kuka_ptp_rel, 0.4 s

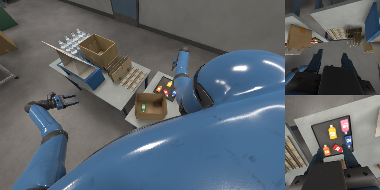R joints 47 44 49 0 -93 18, 490 -650 249, 0 0 -100, -91 -42 0, 56. L joints 24 38 49 54 -99 71, 639 263 292, 16 -81 -57, 99 9 14, 56. Torso joints 825. Base. Head -30 62. Camera 86 -33 972, 41 -24 -88, -50 -86 0

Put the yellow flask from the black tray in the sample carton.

R: PTP_REL {A1 0.06, A2 0.26, A3 -0.28, A4 0.04, A5 -0.25, A6 -0.01}
L: PTP_REL {A1 -0.05, A2 -0.08, A3 0.33, A4 0.04, A5 -0.11, A6 0.24}
SET_torso({t1 -6.0})
